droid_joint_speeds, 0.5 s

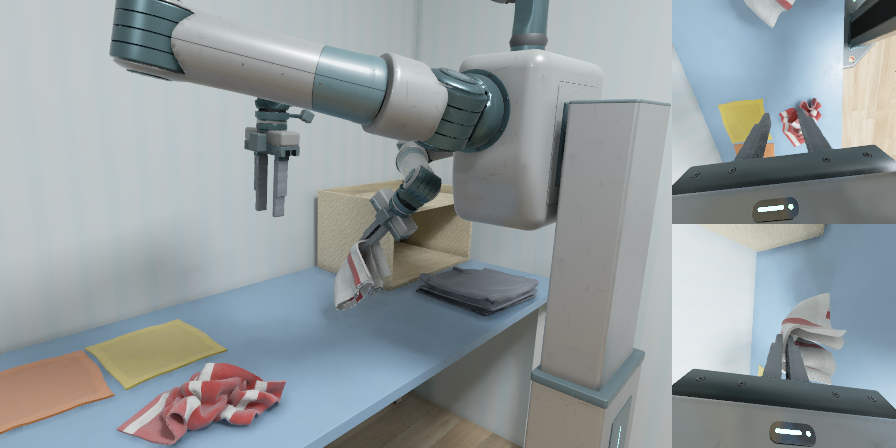R joints 79 9 -115 138 29 -112 39, 467 -19 235, 70 0 -71, -71 0 -70, 7. L joints 115 61 -110 134 -84 82 -20, 456 297 377, 7 0 -100, -100 0 -7, 50. Torso joints 865. Base. Camera -346 895 563, 69 -69 -22, -70 -71 1

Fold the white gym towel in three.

[0.08, 0.21, 0.19, -0.27, 0.36, 0.55, -0.35, 0.96, 0.00, 0.00, 0.00, 0.00, 0.00, 0.00, 0.00, 0.61, 0.000, 0.000, 0.000, 0.000]
